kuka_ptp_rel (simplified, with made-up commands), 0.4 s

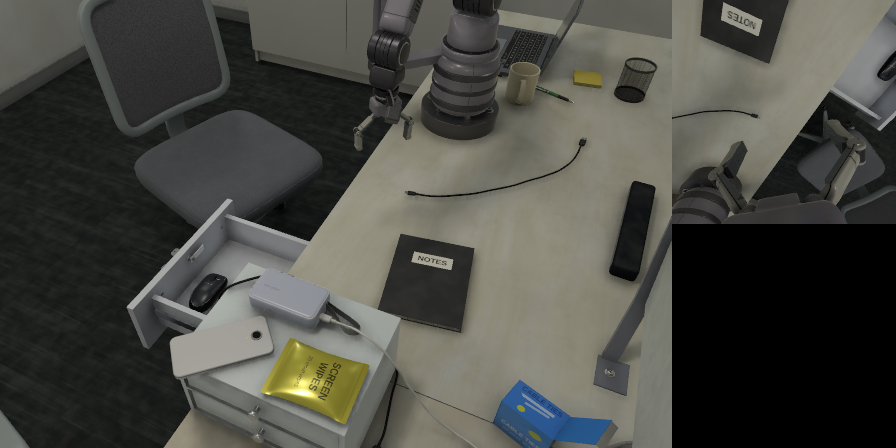R joints 52 40 103 0 37 -52, 278 -350 343, 0 0 -100, 0 -100 0, 92. Camera 1112 -743 996, -68 24 -69, 34 94 -1

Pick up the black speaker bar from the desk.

PTP_REL {A1 -2.55, A2 -0.29, A3 1.28, A4 -1.92, A5 -1.00, A6 5.59}
GRIP(80.0)
